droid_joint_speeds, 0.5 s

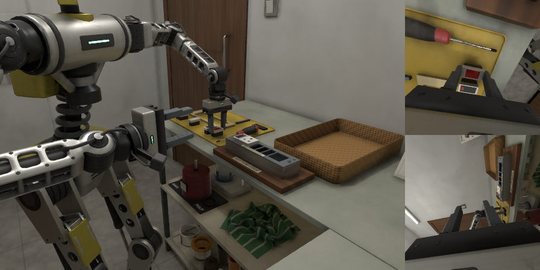R joints 17 60 -51 133 -10 2 -31, 358 -44 1029, 46 89 0, 0 0 -100, 48. L joints 89 95 -121 117 -105 62 -9, 275 427 840, -1 0 -100, -58 -82 1, 48. Torso joints 446. Base. Camera 611 -598 1246, -34 86 -37, 93 36 -2

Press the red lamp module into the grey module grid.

[0.01, 0.00, 0.00, 0.00, 0.00, 0.00, 0.00, 0.56, 0.14, -0.14, 0.32, 0.11, 0.21, 0.42, 0.17, 0.66, 0.000, 0.000, 0.000, 0.000]
